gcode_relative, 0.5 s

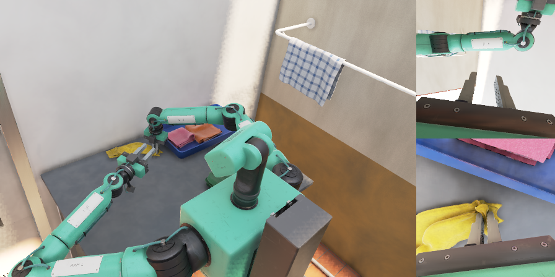R 751 -171 16, 1 0 -100, -89 -45 -1, 7. L 544 6 251, 33 -93 13, 94 34 6, 32. Base. Camera -314 552 1100, 55 -57 -61, -66 -74 9

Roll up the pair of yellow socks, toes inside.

T1 G91 G1 X0.0 Y0.0 Z0.0 A0.0 B0.0 C0.0 S6.2
T2 G91 G1 X-4.7 Y-2.7 Z2.0 A-1.9 B1.5 C0.6 S31.6
